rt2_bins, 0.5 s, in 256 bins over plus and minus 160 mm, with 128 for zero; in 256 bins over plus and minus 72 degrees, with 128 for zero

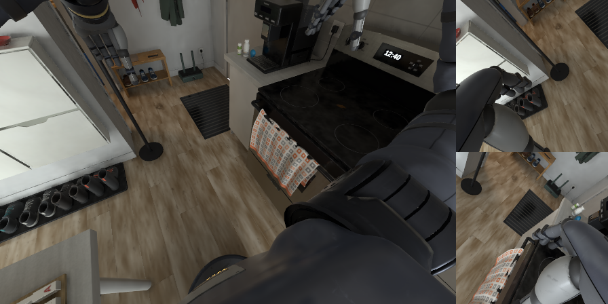R 363 -494 1355, 0 0 -100, 100 0 0, 96, tips 15 -12 123, 21 106 124, 4 106 125, -13 107 122, -28 104 102. L 593 -66 1299, 0 0 -100, -100 0 0, 96, tips 15 12 123, 21 -106 124, 4 -106 125, -13 -107 122, -28 -104 102. Base. Camera 117 -42 1499, 51 -34 -79, -55 -83 0

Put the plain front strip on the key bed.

0 128 128 128 128 128 128 0 128 128 128 128 128 128 128 128 128 128 128 128 128 128 128 128 128 128 128 128 128 0 128 128 128 128 128 128 128 128 128 128 128 128 128 128 128 127 128 136
